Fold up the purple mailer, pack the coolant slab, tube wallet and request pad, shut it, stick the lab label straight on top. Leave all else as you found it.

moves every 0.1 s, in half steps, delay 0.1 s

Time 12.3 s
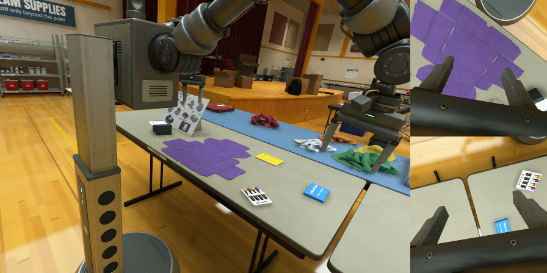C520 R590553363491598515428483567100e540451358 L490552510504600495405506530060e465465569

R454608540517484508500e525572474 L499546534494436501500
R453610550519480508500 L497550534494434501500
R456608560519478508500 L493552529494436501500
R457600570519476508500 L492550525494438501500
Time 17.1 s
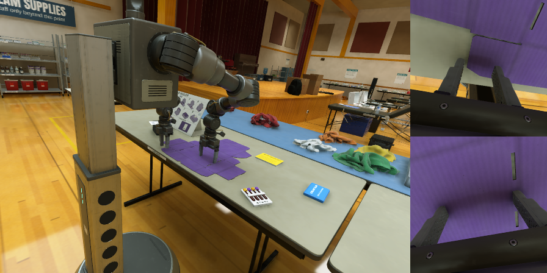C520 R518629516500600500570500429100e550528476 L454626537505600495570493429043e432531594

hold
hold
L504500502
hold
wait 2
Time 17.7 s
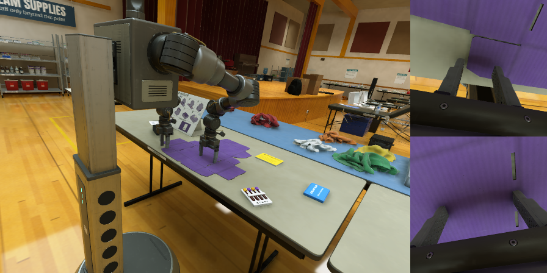C520 R518629516500600500570500429100e550528476 L454626537505600495570493429043e432531594

R500516498 L502514500
L502524500
L502520498
L504510496
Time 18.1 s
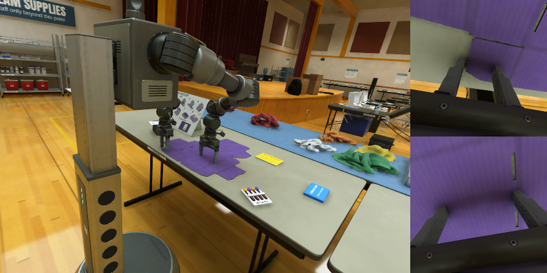C520 R518629516500600500570500429100e550528476 L454629537505600495570493429043e431533594

L509504493
L513500491
L511496493500500500500
L509490495
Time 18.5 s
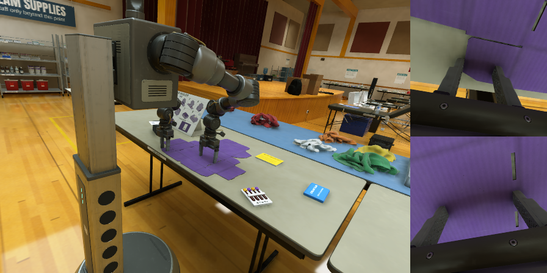C520 R518629516500600500570500429100e551528476 L455629536504600496570494429044e434534592

R500518500 L511474493
L515460489
L522452482
L531450475
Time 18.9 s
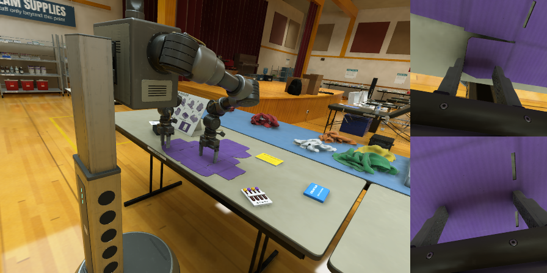C520 R518629516500600500571500429100e551528476 L456622534504600496570494429045e438529592

L539452466
L548460458
L555472451
L559488447
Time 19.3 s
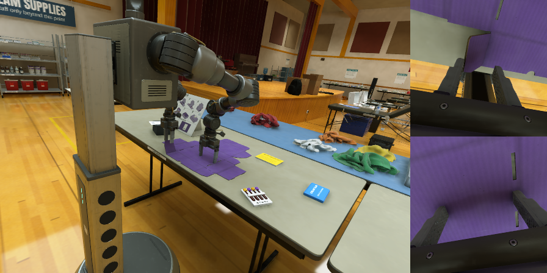C520 R518629516500600500571500429100e550528476 L464612527504600496570495429044e452522586

L559508445e553508451
L555528449e543522452
L546546460e528536457
L535560469
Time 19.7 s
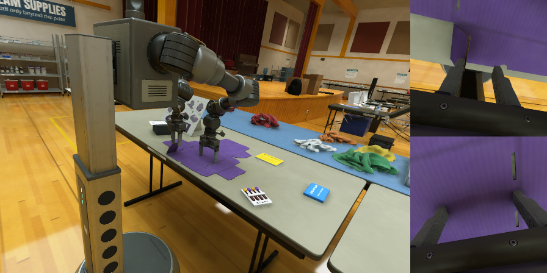C520 R518629516500600500571500429100e550528476 L474613516504600496570494429042e461522577

L526566478
L522558484
L513544489
L504522496
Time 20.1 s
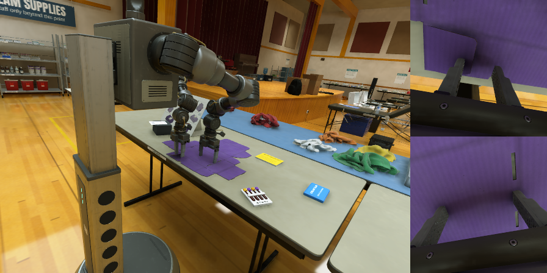C520 R518629516500600500571500429100e550528476 L479627511505600495570494429044e463534569

L493484509
L482452520
L475430532
L470430537
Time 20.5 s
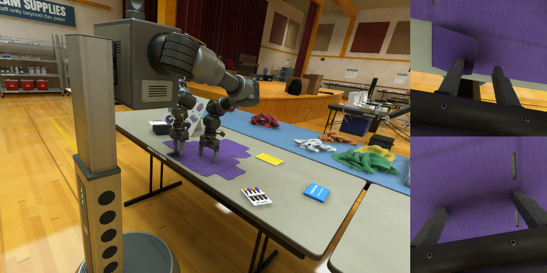C520 R518629516500600500571500429100e550528476 L476618515505600495570493429043e462527574

L469442551
L471454568e456446560
L480476582
L489494595
